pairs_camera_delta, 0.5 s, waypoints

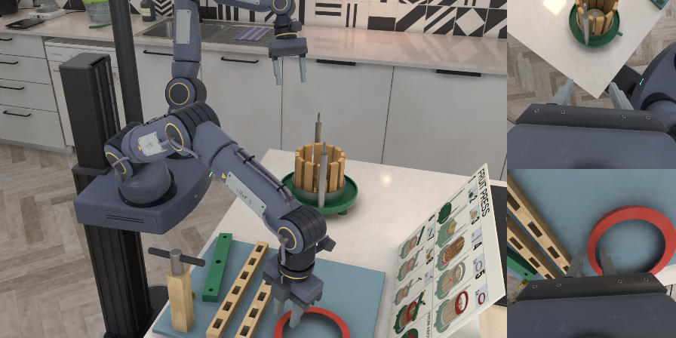R 67 290 1013, -8 83 56, 72 43 -55, 31. L 114 -272 1545, 12 99 10, -97 13 -21, 68. Base. Camera 789, -1 -87 -49

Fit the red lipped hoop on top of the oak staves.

R: position x=+0 y=+0 z=+0 rotation rx=-0.3 ry=-0.2 rz=+0.3 grip=-31
